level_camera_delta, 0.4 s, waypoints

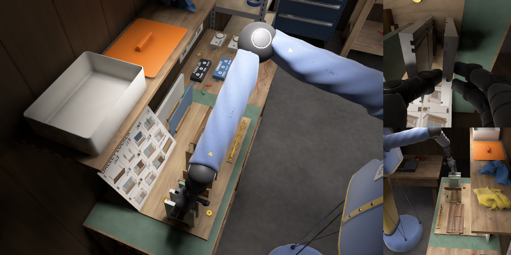R -56 1145 471, -24 97 9, -37 -1 -93, 10, tips 0 -16 176, 15 16 177, -15 16 177. Base. Camera 1332, -1 79 61, 100 1 0

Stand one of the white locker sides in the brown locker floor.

R500474501500500500490t500524488i500480491m500480492 B500500500
